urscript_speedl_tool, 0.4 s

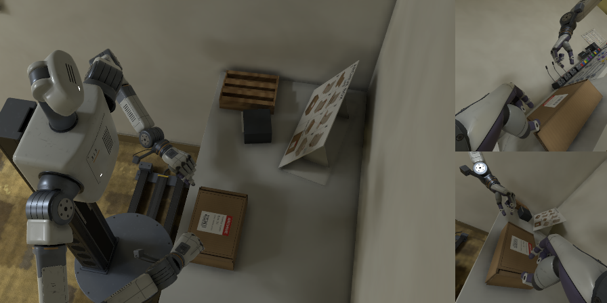R -165 1619 631, 14 96 24, 47 -28 84, 18, tips 15 23 125, 15 69 125, 6 43 74, -10 40 66, -21 39 60. L -181 1661 896, 53 66 -53, -47 75 47, 14, tips 15 -26 124, 15 -68 125, 7 -43 74, -10 -40 66, -22 -39 60. Camera 1793, -2 85 52, 100 3 0

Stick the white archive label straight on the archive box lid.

speedl(in_tool([-0.029, -0.084, -0.066, 0.02, -0.02, 0.09]), a=5) # right
rq_move(207) # right
set_thumb([0.000, 0.000, 0.000]) # right
set_index([0.000, 0.000, 0.000]) # right
set_middle([0.000, 0.000, 0.000]) # right
set_ring([0.000, 0.000, 0.000]) # right
set_little([0.000, 0.000, 0.000]) # right
speedl(in_tool([-0.173, -0.036, -0.078, -0.09, 0.04, 0.03]), a=5) # left
rq_move(218) # left
set_thumb([0.000, 0.000, 0.000]) # left
set_index([0.000, 0.000, 0.000]) # left
set_middle([0.000, 0.000, 0.000]) # left
set_ring([0.000, 0.000, 0.000]) # left
set_little([0.000, 0.000, 0.000]) # left
